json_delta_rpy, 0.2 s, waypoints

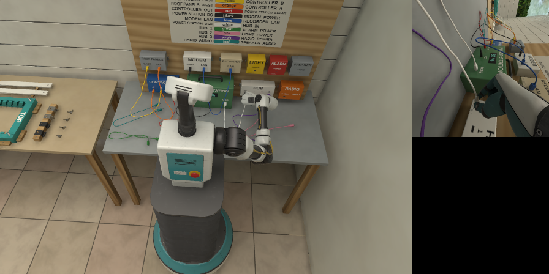R 589 -293 926, 76 1 -65, 5 100 7, 0, tips 15 37 124, 15 59 127, 7 45 63, -10 43 56, -22 42 51. Base. Camera -650 -105 2168, 60 3 -80, 6 -100 1

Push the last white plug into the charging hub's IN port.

{"arm": {"position": {"x": 25.0, "y": 6.2, "z": -6.9}, "rotation": {"roll": 0.9, "pitch": -0.4, "yaw": 1.8}, "thumb": {"thumb_x": 2.9, "thumb_y": 18.6, "thumb_z": -6.9}, "index": {"index_x": 3.4, "index_y": -19.4, "index_z": -7.3}, "middle": {"middle_x": -0.1, "middle_y": 0.0, "middle_z": 0.6}, "ring": {"ring_x": -0.7, "ring_y": 0.0, "ring_z": 0.4}, "little": {"little_x": 0.3, "little_y": -0.7, "little_z": 0.2}}}
